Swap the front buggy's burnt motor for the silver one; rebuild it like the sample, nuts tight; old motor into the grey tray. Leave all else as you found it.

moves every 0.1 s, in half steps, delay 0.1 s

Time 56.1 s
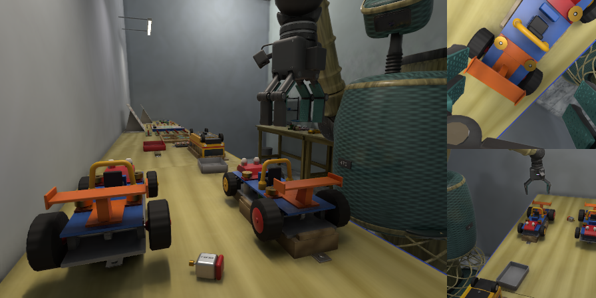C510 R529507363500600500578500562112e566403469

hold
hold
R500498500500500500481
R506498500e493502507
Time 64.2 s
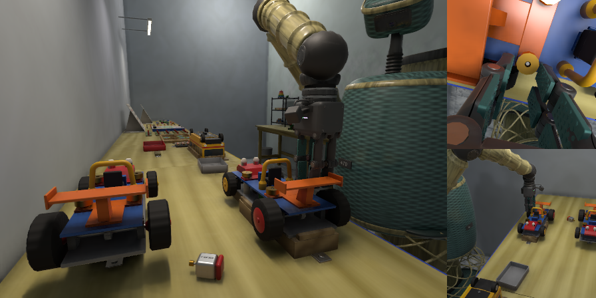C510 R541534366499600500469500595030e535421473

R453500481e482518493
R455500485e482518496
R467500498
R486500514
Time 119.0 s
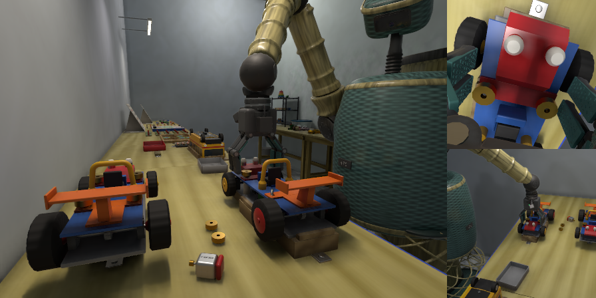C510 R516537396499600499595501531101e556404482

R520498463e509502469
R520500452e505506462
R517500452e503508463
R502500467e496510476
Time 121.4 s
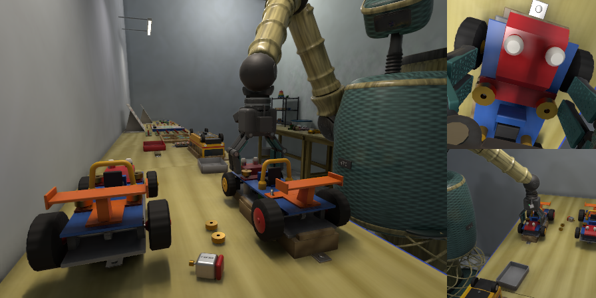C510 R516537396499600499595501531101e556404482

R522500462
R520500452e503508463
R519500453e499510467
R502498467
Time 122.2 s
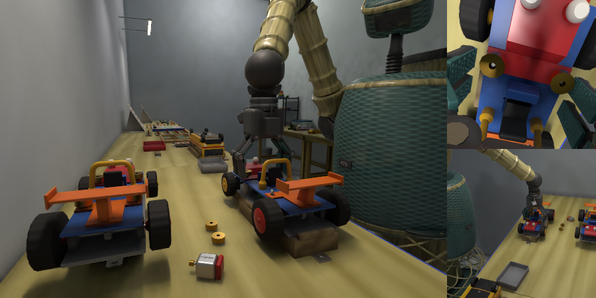C510 R517537388500600500595500531102e556406474

R481498547e491494540
R497500534e500494525
R514500514
R521500485
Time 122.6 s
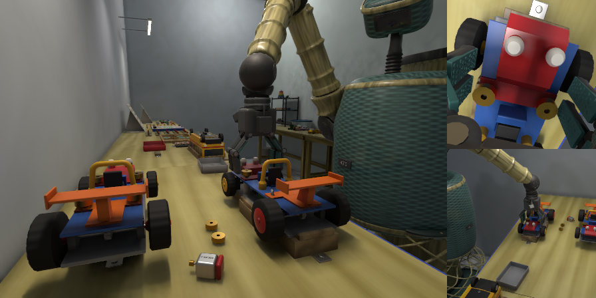C510 R516537396499600499595501531101e556404482

R520500461
R519500451
R517500455e502508467
R506500472
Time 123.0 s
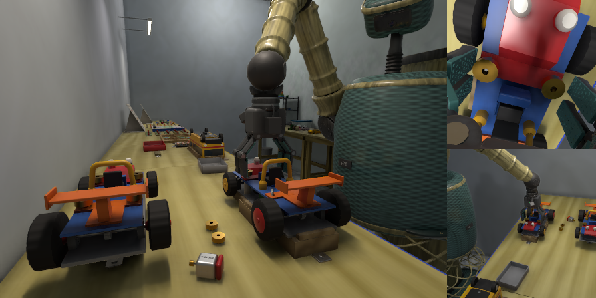C510 R520537387499600500595501531101e558405474

R493500496
R480498537
R475500569e490492555
R483498554
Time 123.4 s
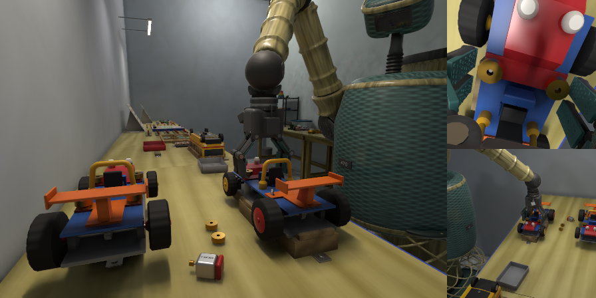C510 R517537391499600500595501531101e557405476

R494500520
hold
hold
R506498503
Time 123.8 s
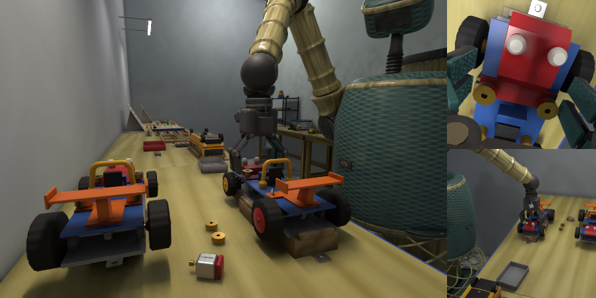C510 R516537396499600500595501531101e556404482

R511500500
R516500482
R516500462
R519500451e502508465
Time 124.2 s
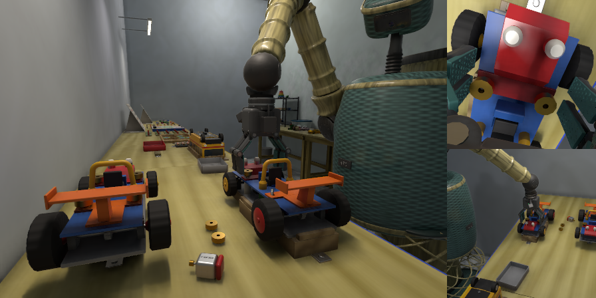C510 R518537392499600500595501531101e558404478

R519500453e499508467
R512500472
R507500490
hold
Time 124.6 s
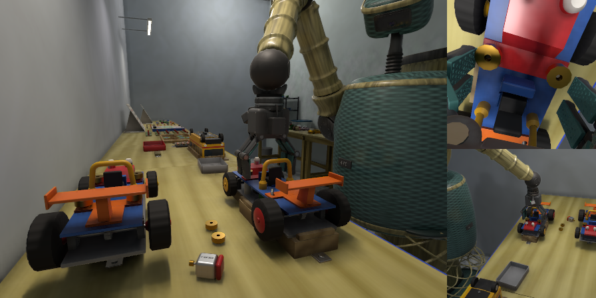C510 R520537386499600500595501531101e558405474

hold
R496500504
R489496508500500500495
R489480508500492500500
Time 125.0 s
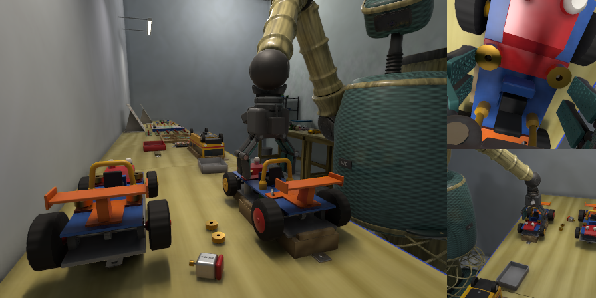C510 R519537387499600500595501531098e557405475

R494462503500480500485
R503450500500462500500e483500545
R510450504501446499483e470504555
R517456509501438499500e468506556
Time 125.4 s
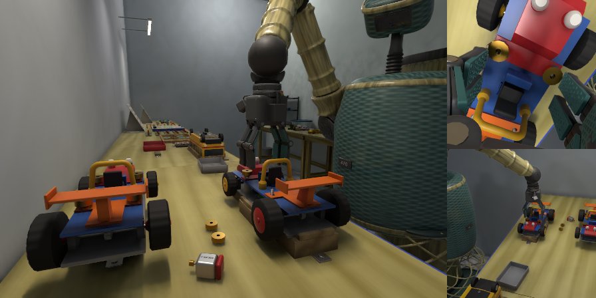C510 R519528387499600500586501551080e556404480

R527466513500436500483e471506553
R537478517500436500500e476508552
R544488522500438500484e474510548
R541504519501436499500e467518538
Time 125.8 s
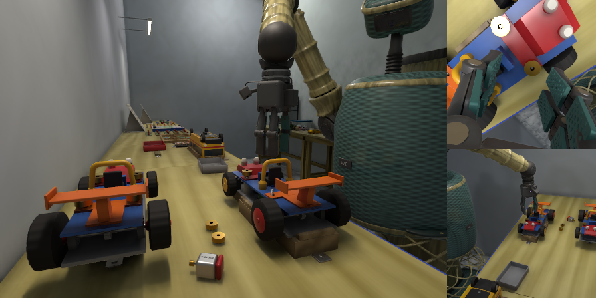C510 R527522391499600500548501588043e548406495

R531520514501438499489e459524527
R515532507500446500500e456528512
R506532503500458500500e459526504
R503522500501476499500
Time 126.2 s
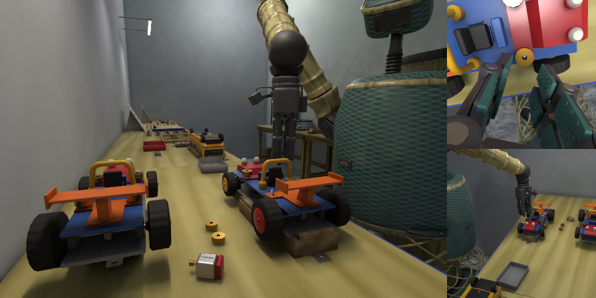C510 R531527393499600500509500600032e540412499

R501508499500492500500
hold
R500498500500500500500
hold
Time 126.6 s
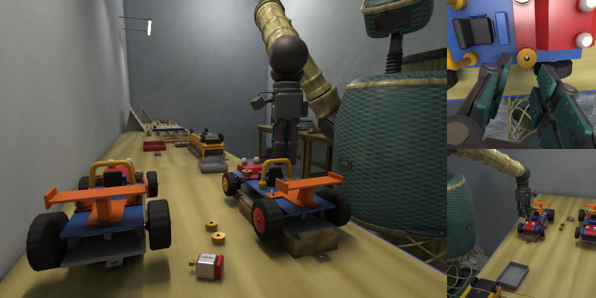C510 R531528393499600500505500600032e539412499

R500502500
R501510501
R500518500
R499522501
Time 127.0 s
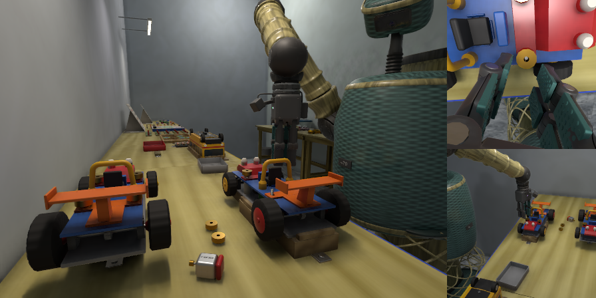C510 R531530393499600500505500600032e538412498

R499520501
R500512500
hold
hold
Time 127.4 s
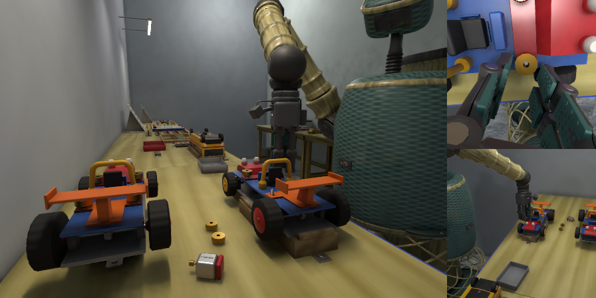C510 R531533393499600500505500600032e538413496

R501500501500500500479
hold
hold
hold
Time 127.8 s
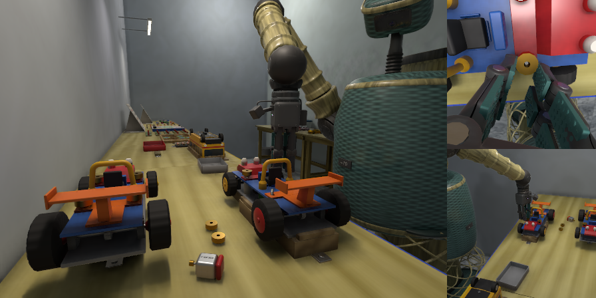C510 R531534393499600500505500600022e538413496

R500500500500498500500
R500498503500484500500
R500498506500470500500e476518518
R500498506500462500500
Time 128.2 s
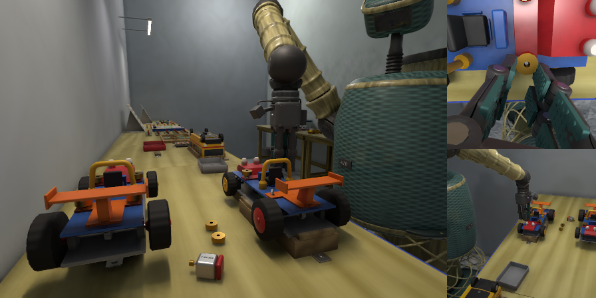C510 R531533394499600500497500600022e537414497

R499498507500460500500
R499496507500462500500e473522521
R499496507500466500500
R497498503500478500500
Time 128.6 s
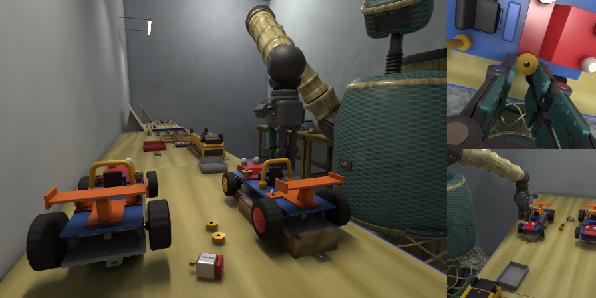C510 R531533395499600499468500595022e531418502

hold
hold
hold
R500484500
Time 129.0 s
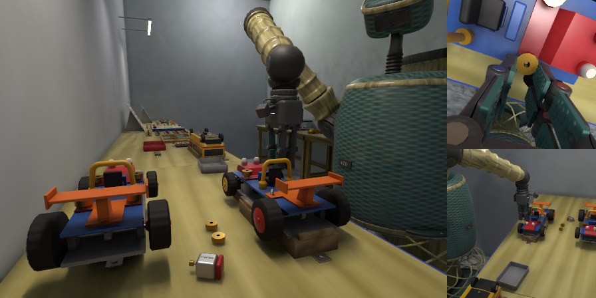C510 R531533396499600500462500593022e529420503

R499466499
R487450493e506496511
R468444484501502501500e500500506
R441462468501504499500e487512487
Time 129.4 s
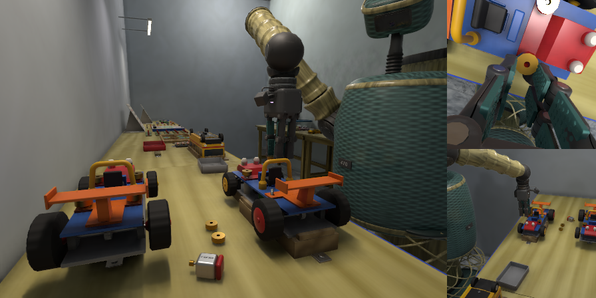C510 R527523394499600500463500593022e530419505

R420490458e475524469
R410510454500502500500e466532460
R410516454500504503500e466534457
R411522455e466538454
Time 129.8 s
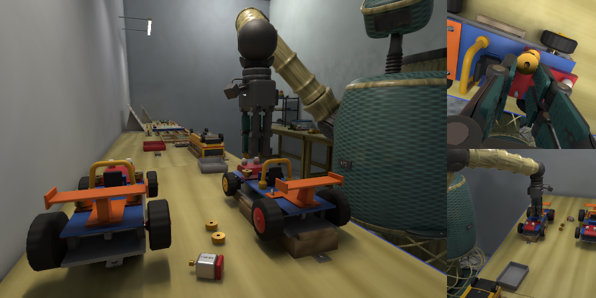C510 R511522386500600500464500593022e525423500

R414532455499502501500e468540453
R424552460499504501500e469544454
R438572468e469546457
R461586480499504501500e471542464
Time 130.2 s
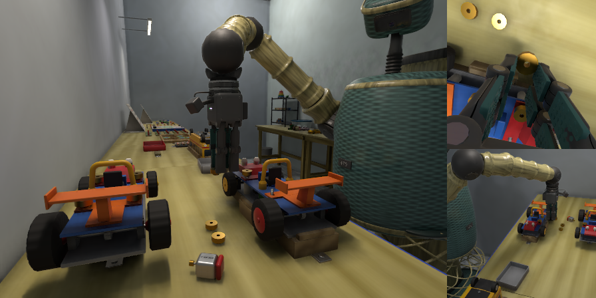C510 R494531377500600501467499594022e518433490

R482590490e476536473
R494580497e482530479
R500560500500502503500e489520486
R501540499
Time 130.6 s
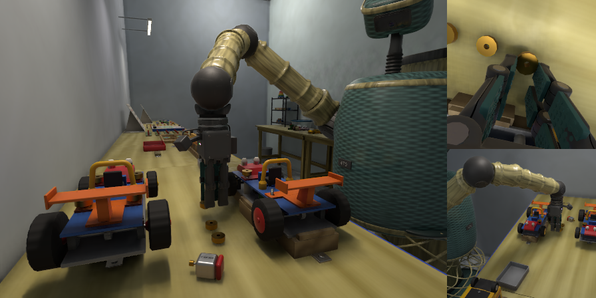C510 R490550375500600500469500595022e512442482

R501524499
R500512500
hold
hold
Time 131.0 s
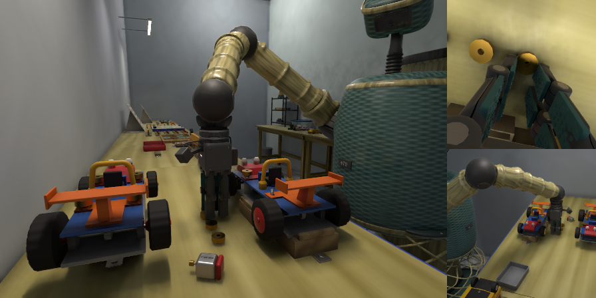C510 R490554375499600500469499595022e511443481

R500500500499500499510
hold
R500502500500500500500
hold
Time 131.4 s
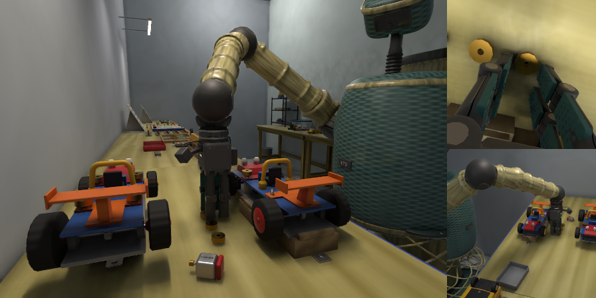C510 R490554375499600500469500595032e511443481

hold
hold
R501480501
R501458501
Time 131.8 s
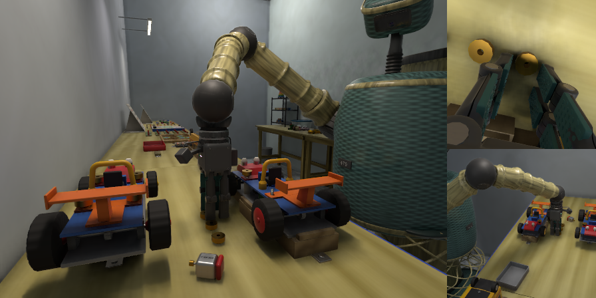C510 R490554375499600500469500595032e511443481

R501432501e513478518
R504418501500498500500e514474523
R517414511e522464531
R534420526e528456540
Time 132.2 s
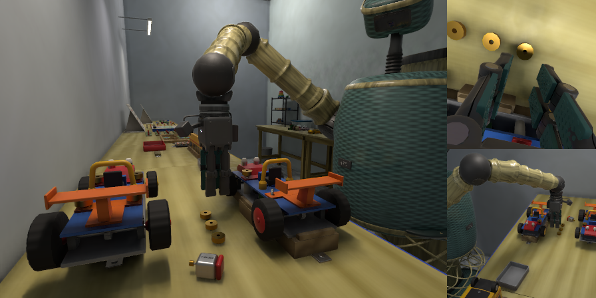C510 R491538376499600500468500595032e514438485

R551444540500498500500e528458545
R558472544e525464545
R551492537e518478536
R534500526501500499500e510488521
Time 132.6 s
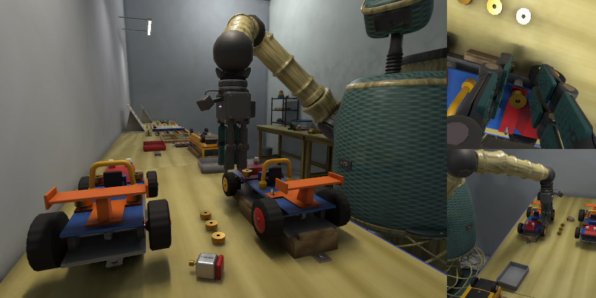C510 R502528385499600499467500595032e521428496

R515502513
R506502503
hold
hold
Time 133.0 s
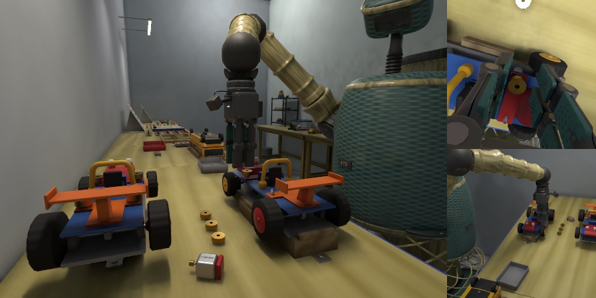C510 R505528386499600500468500595032e522427498

R500510500
R500520500
R500524500
R500520500
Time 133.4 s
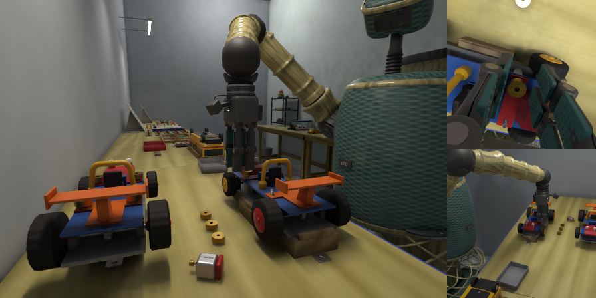C510 R505531386499600500468500595032e521428497

R500512500
hold
hold
R501500501500500500479
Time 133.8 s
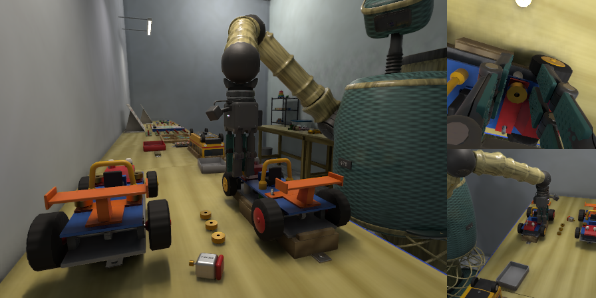C510 R504533386499600500468500595032e521429496

hold
hold
hold
R501500499500496500500
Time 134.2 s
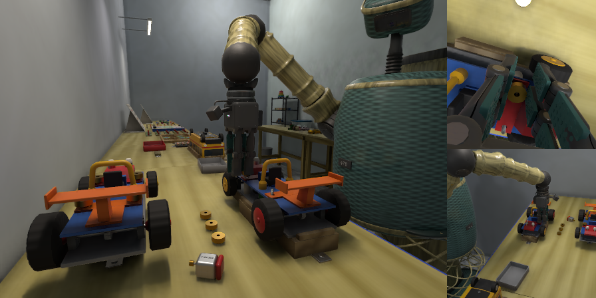C510 R505533386499600500468500595022e521428496

R501498496500482500500e489512503
R503498494500470500500
R503498494500464500500
R504496493500462500500e482520504
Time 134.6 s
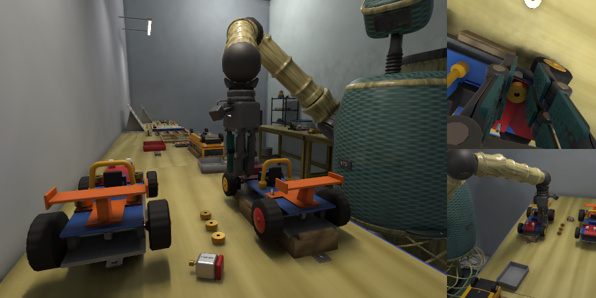C510 R505533386499600500450500587022e518431497

R504496493500460500500e480522505
R503498494500464500500e484520504
R503498497500478500500
hold
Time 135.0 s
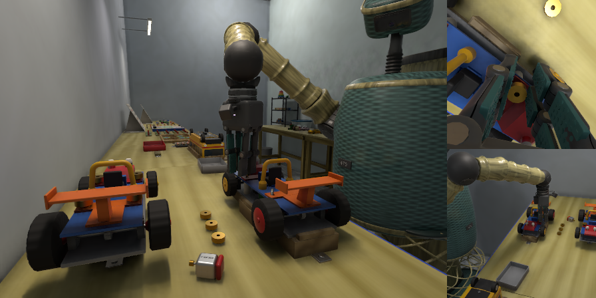C510 R506533384499600500430500572022e515435498

hold
hold
R500484500500502500500
R494470500500506500500
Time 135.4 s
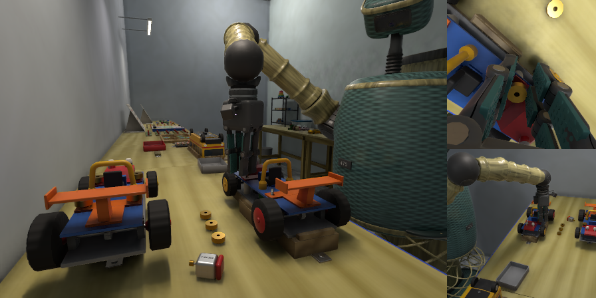C510 R506532384499600500430500572022e515435498

R476466498500514500500
R453476498500522500500e500498500
R431502498500526500500e487514493
R417530498500526500500e479526487
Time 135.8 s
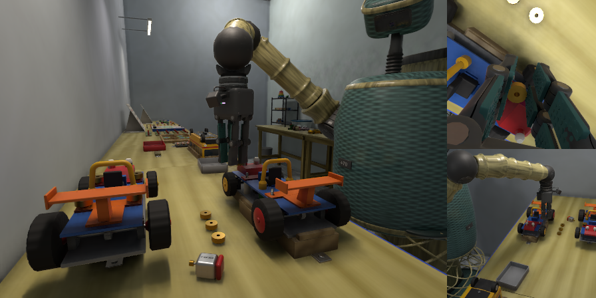C510 R496527384500600500442500581022e515434498

R417550498500524500500e476534481
R422560498501526501500e476534479
R439572498500526503500
R459578498499526501500
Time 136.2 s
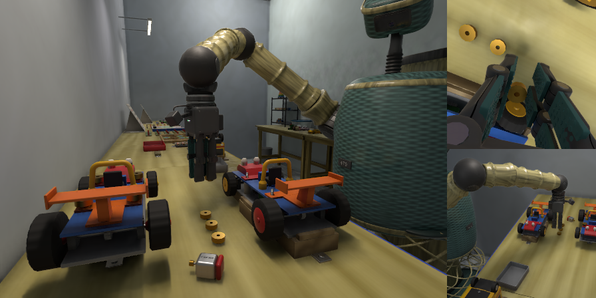C510 R481538384500600501456500590022e511440495

R479570498499520501500
R492554500499514501500e490520487
R500536500e490516493
R500524500e493510496
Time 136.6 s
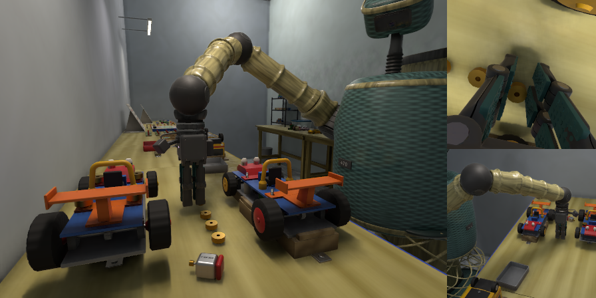C510 R477552384500600500469500595022e508445490

R500510500e497504497
Re500502497
hold
hold
R500500500
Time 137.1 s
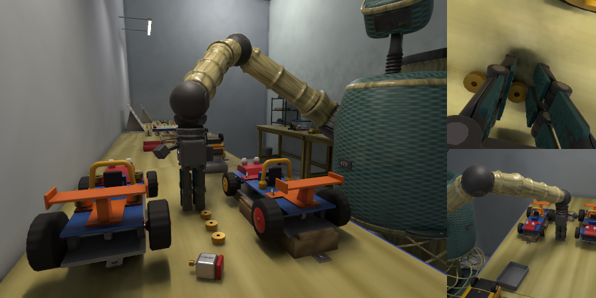C510 R476554384500600500469500595022e507447490

hold
hold
hold
R500500500500500500510
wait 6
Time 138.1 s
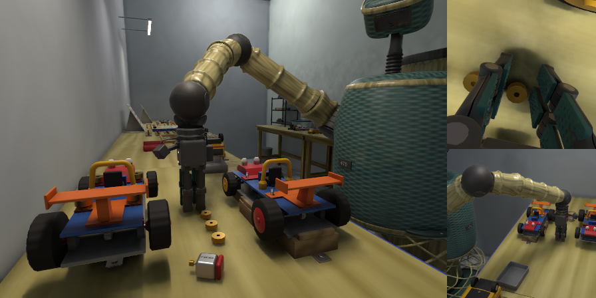C510 R476554384499600500469500595032e507447490

hold
R501480499500506500500
R503458497500514500512
R509432497501532501500e528460500
R516420499500550500523e538448499
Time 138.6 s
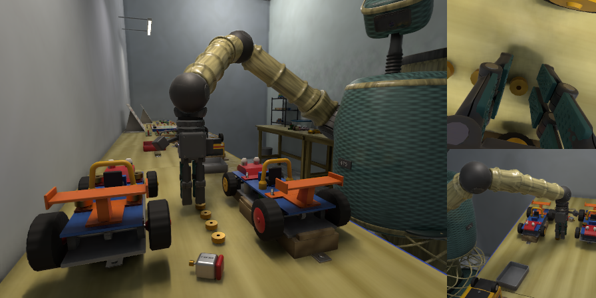C510 R477545384499600500481500598044e511442490

R528418495500558500500e550438493
R545426489500562500510e557434486
R565440484500564500500e564434479
R579452481500564500511e571434475
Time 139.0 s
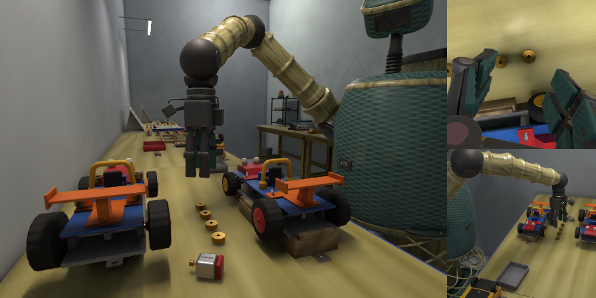C510 R484531382499600500521501598066e519431489

R589460480501562499500e575436471
R598466477501562499511e581438468
R601470477499562499500e585442467
R599474478499562499511e589444468
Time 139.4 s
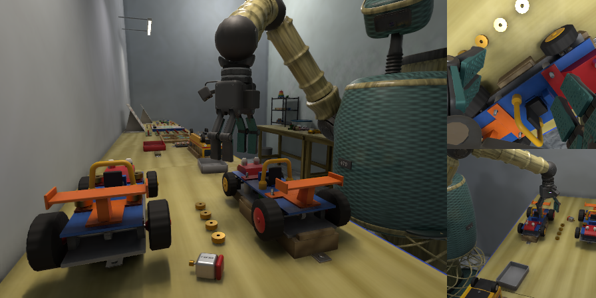C510 R507522377499600500568501573088e541413481

R589484480500562500500e587452463
R575500482501560499506
R547520488499548499500
R520530495499534499500
